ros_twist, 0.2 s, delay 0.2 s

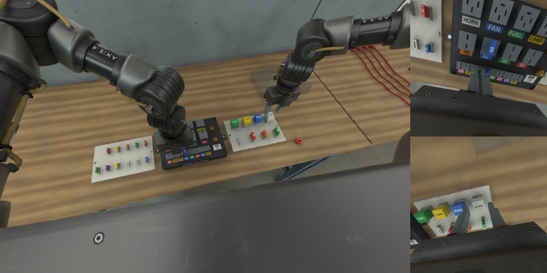R 478 -348 69, 0 0 -100, 7 -100 0, 42. L 360 44 67, 0 0 -100, 7 -100 0, 4. Base. Camera 114 -11 604, 47 -8 -88, -16 -99 0

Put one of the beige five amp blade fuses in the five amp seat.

right_twist: {linear: {x: 0.000, y: 0.000, z: 0.000}, angular: {x: 0.00, y: 0.00, z: 0.00}}
right_gripper: {position: 0.042}
left_twist: {linear: {x: -0.001, y: -0.002, z: -0.042}, angular: {x: 0.00, y: 0.00, z: 0.00}}
left_gripper: {position: 0.000}
cmd_vel: {linear: {x: 0.000, y: 0.000}, angular: {z: 0.00}}
